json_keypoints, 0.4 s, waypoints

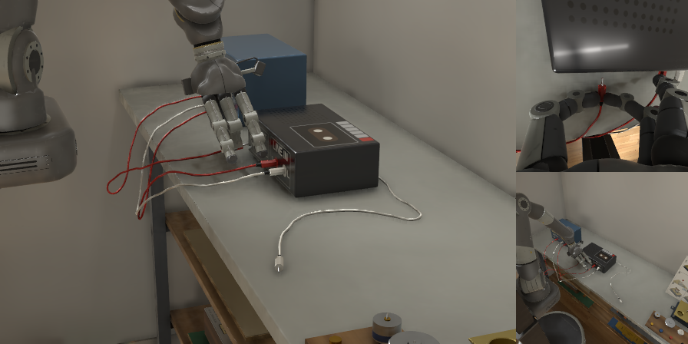R 476 48 32, 14 -26 -96, -7 -97 25, 4, tips 0 -15 157, 30 95 176, 0 12 160, -30 108 170. Base. Camera -21 -1443 571, 32 88 -35, 94 -35 -1
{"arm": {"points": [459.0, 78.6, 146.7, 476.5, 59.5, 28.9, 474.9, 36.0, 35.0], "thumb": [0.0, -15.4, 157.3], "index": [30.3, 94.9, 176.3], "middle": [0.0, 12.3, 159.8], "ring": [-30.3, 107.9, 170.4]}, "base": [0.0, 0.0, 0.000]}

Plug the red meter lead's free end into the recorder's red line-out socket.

{"arm": {"points": [476.3, 76.9, 147.6, 492.6, 56.5, 30.0, 491.3, 37.2, 34.9], "thumb": [0.0, -6.1, 152.0], "index": [30.3, 94.8, 176.4], "middle": [0.0, -2.0, 151.8], "ring": [-30.3, 107.4, 171.0]}, "base": [-0.1, 0.0, 0.000]}
